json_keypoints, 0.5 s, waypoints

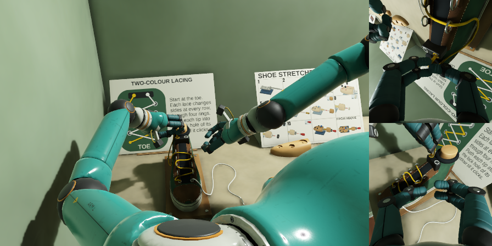R 545 -108 160, 73 37 -57, 55 -82 17, 13, tips 0 -15 129, 12 14 130, -12 14 131. L 641 -58 172, 22 -79 -57, 56 58 -59, 0, tips 0 5 129, 12 -6 132, -12 -3 130. Base. Camera -125 320 613, 79 -42 -44, -49 -87 -5
{"right": {"points": [456.6, -152.1, 228.5, 535.7, -94.2, 157.5, 553.5, -120.9, 163.1], "thumb": [0.0, -15.5, 129.2], "index": [11.5, 14.3, 130.3], "middle": [-11.5, 14.0, 130.5]}, "left": {"points": [614.1, 36.8, 239.7, 646.7, -52.6, 165.9, 635.5, -64.2, 177.7], "thumb": [0.0, 5.2, 128.7], "index": [11.5, -6.4, 131.8], "middle": [-11.5, -3.2, 130.4]}, "base": [0.0, 0.0, 0.000]}

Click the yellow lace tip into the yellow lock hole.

{"right": {"points": [457.0, -151.0, 228.8, 535.7, -93.4, 157.0, 553.8, -120.5, 162.7], "thumb": [0.0, -15.3, 129.1], "index": [11.5, 13.9, 130.9], "middle": [-11.5, 13.8, 130.8]}, "left": {"points": [614.0, 37.8, 228.0, 647.0, -51.5, 154.3, 635.4, -63.4, 166.3], "thumb": [0.0, 2.3, 126.7], "index": [11.5, -0.7, 128.5], "middle": [-11.5, 0.7, 128.7]}, "base": [-0.1, 0.3, 0.000]}
